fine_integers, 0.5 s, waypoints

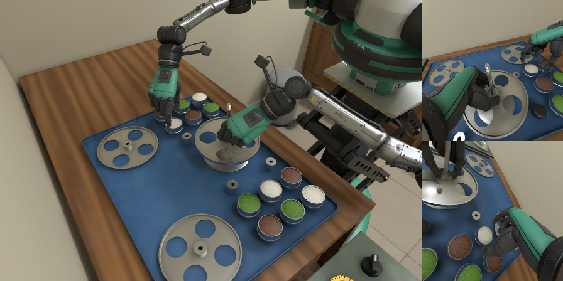R 623 -172 892, -1 -1 -100, 64 77 -1, 42, tips 15 8 125, 15 86 125, 7 43 75, -10 40 66, -22 39 60. L 530 -10 905, 9 -49 -87, -98 -18 -1, 9, tips 16 -30 124, 15 -64 125, 6 -45 63, -10 -43 56, -22 -42 51. Camera 814 461 1410, -32 -64 -69, -89 45 -1
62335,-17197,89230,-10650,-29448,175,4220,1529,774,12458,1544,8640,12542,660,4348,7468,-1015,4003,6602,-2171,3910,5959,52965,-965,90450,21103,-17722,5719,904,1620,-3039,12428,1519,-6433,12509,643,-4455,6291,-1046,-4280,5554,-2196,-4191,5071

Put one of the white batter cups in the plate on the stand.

62445,-17119,86364,-10831,-29375,181,3668,1530,1339,12457,1544,8073,12542,660,4348,7268,-1016,4004,6496,-2109,3912,5854,52989,-899,87016,21107,-17653,5650,0,1657,-4436,11977,1764,-4848,12020,642,-4463,6292,-979,-4224,5607,-2120,-4109,5140
